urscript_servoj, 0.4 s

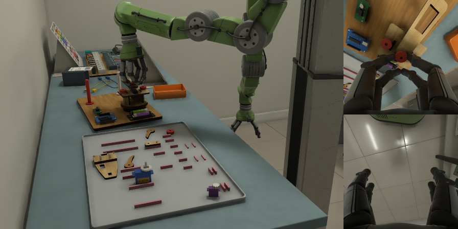R joints 92 1 -9 68 161 70 61, 71 -458 519, 0 0 -100, 99 13 0, 126, tips 18 -74 147, 18 74 147, -18 74 147, -18 -74 147. L joints -25 24 63 15 127 138 -150, 554 -16 948, -9 6 -99, -53 -85 0, 20, tips 18 19 147, 18 -18 146, -18 -6 143, -18 8 143. Torso joints 710. Base. Camera 313 1284 1314, 8 -93 -36, -100 -7 -3
servoj([1.6114, 0.0198, -0.1622, 1.1853, 2.8048, 1.2270, 1.0588]) # right
rq_move(0) # right
set_thumb([0.018, -0.074, 0.147]) # right
set_index([0.018, 0.074, 0.147]) # right
set_middle([-0.018, 0.074, 0.147]) # right
set_ring([-0.018, -0.074, 0.147]) # right
servoj([-0.4281, 0.4172, 1.1022, 0.2635, 2.2090, 2.4110, -2.6193]) # left
rq_move(214) # left
set_thumb([0.018, 0.019, 0.147]) # left
set_index([0.018, -0.018, 0.146]) # left
set_middle([-0.018, -0.006, 0.143]) # left
set_ring([-0.018, 0.008, 0.143]) # left
set_torso([0.710])
set_base([0.000, 0.000, 0.0000])

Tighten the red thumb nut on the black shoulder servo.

servoj([-0.4260, 0.4178, 1.0748, 0.3145, 2.1962, 2.4624, -2.4134]) # left
rq_move(198) # left
set_thumb([0.019, 0.024, 0.147]) # left
set_index([0.018, -0.024, 0.146]) # left
set_middle([-0.018, -0.015, 0.144]) # left
set_ring([-0.018, 0.016, 0.144]) # left
